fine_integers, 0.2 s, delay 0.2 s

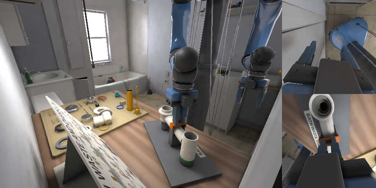R 573 -159 981, 0 0 -100, 52 -86 0, 15. L 309 154 971, 11 -3 -99, -64 -77 -5, 70. Base. Camera 1018 -164 1268, -88 -28 -39, -30 95 -1
57312,-15884,98094,-30256,-8394,21,1458,30859,15425,97073,-29346,10676,-1833,7000,0,0,0

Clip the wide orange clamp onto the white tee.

57258,-15830,96726,-30261,-8396,-7,0,30817,15427,97085,-29345,10676,-1840,7000,18,2,1
